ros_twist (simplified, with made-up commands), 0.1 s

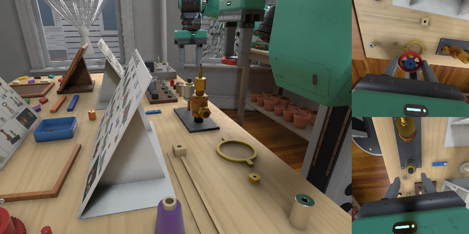R 387 -242 197, -1 0 -100, 99 14 -1, 54. L 382 117 271, -1 0 -100, 0 -100 0, 59. Base. Camera 607 578 344, -18 -90 -40, -98 20 0

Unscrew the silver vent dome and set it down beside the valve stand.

right_twist: {linear: {x: 0.003, y: -0.007, z: -0.061}, angular: {x: 0.00, y: 0.00, z: 0.00}}
right_gripper: {position: 0.054}
left_twist: {linear: {x: 0.000, y: 0.000, z: 0.000}, angular: {x: 0.00, y: 0.00, z: 0.00}}
left_gripper: {position: 0.049}
cmd_vel: {linear: {x: 0.000, y: 0.000}, angular: {z: 0.00}}
